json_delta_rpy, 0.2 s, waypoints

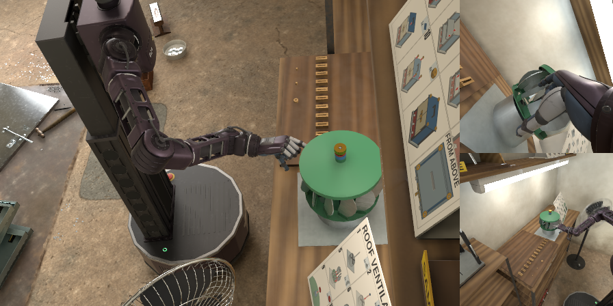R 521 -359 128, 64 -34 -69, 75 5 66, 61, tips 13 -11 103, 12 89 104, 6 37 63, -8 34 56, -18 32 50. Base. Camera 531 -1294 1356, -13 62 -77, 98 -2 -18

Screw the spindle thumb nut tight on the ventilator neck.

{"arm": {"position": {"x": -0.9, "y": -1.2, "z": -0.4}, "rotation": {"roll": 0.5, "pitch": 0.2, "yaw": -0.1}, "grip": 0.75, "thumb": {"thumb_x": 0.1, "thumb_y": 0.1, "thumb_z": 0.0}, "index": {"index_x": -0.1, "index_y": 0.0, "index_z": 0.0}, "middle": {"middle_x": 0.0, "middle_y": 0.0, "middle_z": -0.1}, "ring": {"ring_x": -0.1, "ring_y": 0.1, "ring_z": 0.1}, "little": {"little_x": 0.2, "little_y": -0.1, "little_z": 0.0}}, "base": {"forward": 0.1, "left": 0.0, "turn_left": 0.0}}
